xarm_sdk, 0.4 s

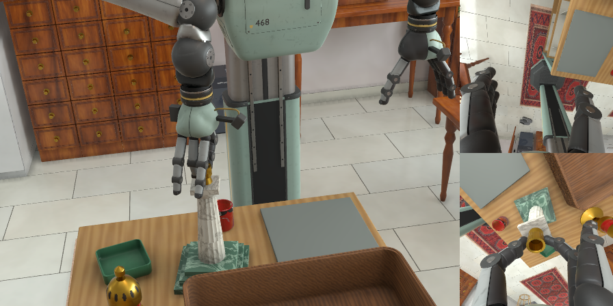R 542 -297 256, 0 0 -100, 84 -54 0, 22, tips 0 -21 144, 23 84 143, 0 18 146, -23 78 145. L 438 209 299, 0 0 -100, 0 -100 0, 126, tips 0 76 145, 23 -74 147, 0 -74 147, -23 -74 147. Base. Camera 1589 -451 849, -87 17 -47, 23 97 -6
right.set_servo_cartesian([541.6, -296.5, 256.3, -179.9, 0.1, 57.0])
right.set_gripper_position(149)
right.move_thumb(0.0, -21.5, 144.2)
right.move_index(23.0, 83.7, 143.3)
right.move_middle(0.0, 18.3, 146.1)
right.move_ring(-23.0, 78.5, 144.9)
left.set_servo_cartesian([437.9, 209.0, 298.6, 179.9, 0.2, 0.0])
left.set_gripper_position(850)
left.move_thumb(0.0, 75.7, 144.9)
left.move_index(23.0, -74.0, 146.6)
left.move_middle(0.0, -74.0, 146.6)
left.move_ring(-23.0, -74.0, 146.6)
base.move(0.0, 0.0, 0.0)

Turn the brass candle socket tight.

right.set_servo_cartesian([541.9, -296.7, 256.9, -179.8, 0.1, 59.9])
right.set_gripper_position(70)
right.move_thumb(0.0, -22.7, 144.3)
right.move_index(23.0, 84.7, 143.3)
right.move_middle(0.0, 19.4, 146.2)
right.move_ring(-23.0, 78.7, 144.9)
left.set_servo_cartesian([438.1, 208.5, 298.6, 179.9, 0.2, 0.0])
base.move(-0.1, 0.0, 0.0)
